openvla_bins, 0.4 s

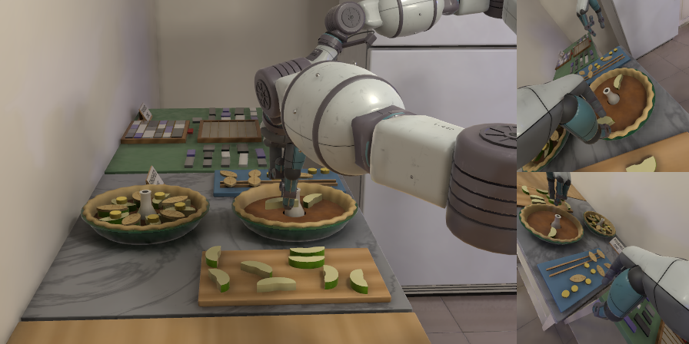R 130 -141 1653, 1 95 31, -84 17 -52, 27, tips 21 25 153, 22 91 155, 9 55 93. L 52 43 1239, 1 96 30, 14 29 -95, 7, tips 21 -39 153, 24 -76 155, 9 -55 82. Camera 513, 0 -95 -30

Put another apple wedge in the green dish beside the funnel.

128 128 128 128 128 128 58 128 128 128 128 128 128 128 128 128 177 107 189 128 103 120 0 128 128 128 128 128 128 128 128 128
